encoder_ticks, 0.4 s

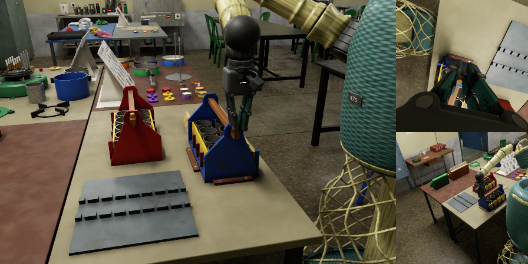R joints 123 28 65 124 111 69 -5, 547 5 1002, 0 -1 -100, 100 0 0, 13. Torso joints 607. Base. Camera 808 785 1337, -17 -90 -41, -98 20 -1
3448,2369,2782,3459,3308,2828,1994,13,607,0,0,2048

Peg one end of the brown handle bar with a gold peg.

3439,2365,2772,3463,3291,2816,2002,0,608,0,0,2048
